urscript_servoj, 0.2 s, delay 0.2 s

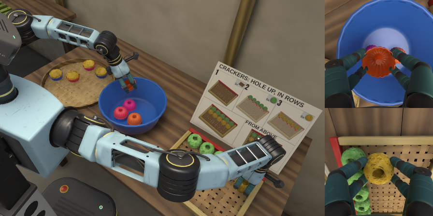R joints 38 108 -62 69 -68 74 -22, 263 -709 88, 0 0 -100, -96 28 0, 36, tips 18 -26 131, 19 26 131, -19 28 131, -19 -27 131. L joints 104 0 -97 83 -84 67 -49, 452 -151 162, 18 -28 -94, -68 -72 8, 41, tips 19 28 131, 19 -29 131, -19 -29 131, -19 29 131. Torso joints 596. Base. Camera -223 -549 908, 62 22 -75, 40 -91 6
servoj([0.6590, 1.8875, -1.0810, 1.2113, -1.1853, 1.2996, -0.3786]) # right
rq_move(172) # right
set_thumb([0.018, -0.026, 0.131]) # right
set_index([0.019, 0.026, 0.131]) # right
set_middle([-0.019, 0.028, 0.131]) # right
set_ring([-0.019, -0.027, 0.131]) # right
servoj([1.8190, 0.0078, -1.6878, 1.4526, -1.4637, 1.1763, -0.8582]) # left
rq_move(161) # left
set_thumb([0.019, 0.028, 0.131]) # left
set_index([0.019, -0.029, 0.131]) # left
set_middle([-0.019, -0.029, 0.131]) # left
set_ring([-0.019, 0.029, 0.131]) # left
set_torso([0.596])
set_base([0.000, 0.000, 0.0000])

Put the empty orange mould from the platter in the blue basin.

servoj([0.6593, 1.8881, -1.0807, 1.2120, -1.1846, 1.3004, -0.3785]) # right
rq_move(205) # right
set_thumb([0.019, -0.019, 0.129]) # right
set_index([0.020, 0.015, 0.128]) # right
set_middle([-0.018, 0.015, 0.128]) # right
set_ring([-0.018, -0.014, 0.128]) # right
servoj([1.6494, -0.2029, -1.7625, 1.1510, -1.5401, 1.0417, -1.0516]) # left
rq_move(195) # left
set_thumb([0.019, 0.023, 0.130]) # left
set_index([0.019, -0.021, 0.129]) # left
set_middle([-0.019, -0.021, 0.130]) # left
set_ring([-0.019, 0.020, 0.130]) # left
set_base([0.000, 0.000, 0.0001])
